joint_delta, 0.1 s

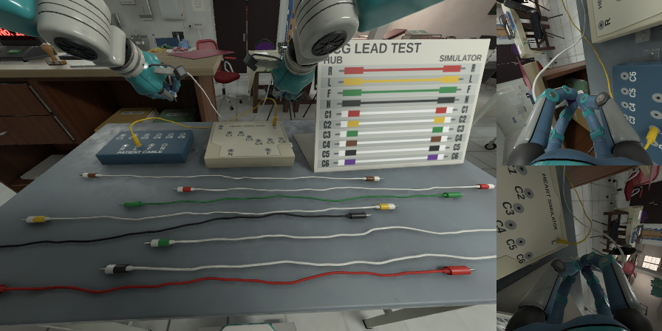R joints 83 36 -95 95 32 -65 150, 599 -110 1013, 76 0 -65, 41 -77 48, 1, tips 0 -1 120, 12 0 122, 0 13 122, -6 0 123. L joints 80 49 -95 96 30 -45 129, 621 181 1007, 75 -15 -65, -60 -56 -57, 2, tips 0 3 120, 13 0 122, 0 -12 121, -5 0 123. Torso joints 548. Base. Head -2 41. Camera 160 -3 1149, 75 -3 -66, -4 -100 0

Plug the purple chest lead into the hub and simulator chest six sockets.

R438510518556433454523499t500516487i474500480m500473480r529500476 L455494502515431487539498t500484488i473500480m500526481r530500475 B500500500 E500500
